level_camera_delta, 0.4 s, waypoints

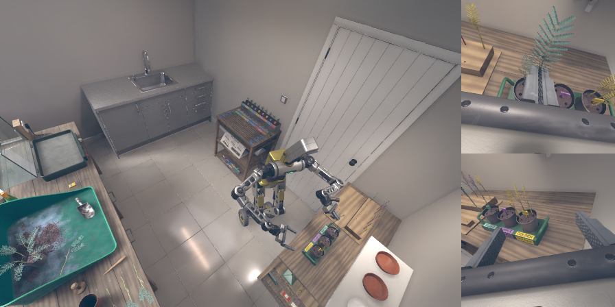R 567 1288 448, 91 26 -33, -35 0 -94, 110. L 932 1266 611, 59 44 -68, -76 1 -65, 3. Base. Camera 1475, 8 73 68, 99 -11 0

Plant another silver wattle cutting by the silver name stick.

R500500500 L525503446500502500503 B500500500
